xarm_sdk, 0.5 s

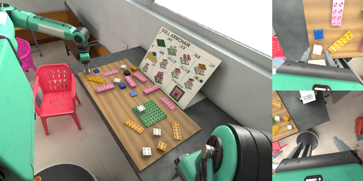R 442 -333 268, 0 0 -100, 0 -100 0, 110. L 369 484 46, 1 0 -100, -7 -100 0, 48. Base. Camera 288 -346 642, 34 64 -69, 92 -39 8
right.set_servo_cartesian([442.3, -333.3, 268.2, 180.0, 0.1, 0.0])
right.set_gripper_position(850)
left.set_servo_cartesian([369.4, 483.5, 46.1, -179.8, -0.3, -4.1])
left.set_gripper_position(368)
base.move(0.0, 0.0, 0.0)

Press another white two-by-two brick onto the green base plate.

right.set_servo_cartesian([442.3, -333.2, 268.2, 180.0, 0.0, 0.0])
left.set_servo_cartesian([369.8, 483.7, 31.3, -179.8, -0.4, -4.2])
base.move(0.0, -0.1, 0.0)
